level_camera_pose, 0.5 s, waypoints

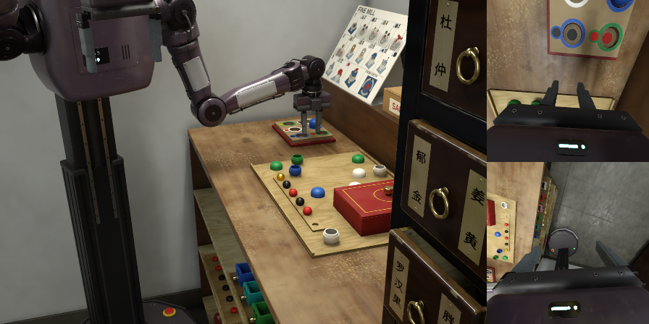R -210 180 895, 0 100 0, -80 0 -60, 110. L 205 580 1632, 0 100 1, 97 0 25, 36. Base. Camera 1521, -1 39 92, 100 4 0
R447545474500600500420500440110 L551645658500600501597500525036 B500500500

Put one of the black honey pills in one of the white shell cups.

L542647609500600500597500524036
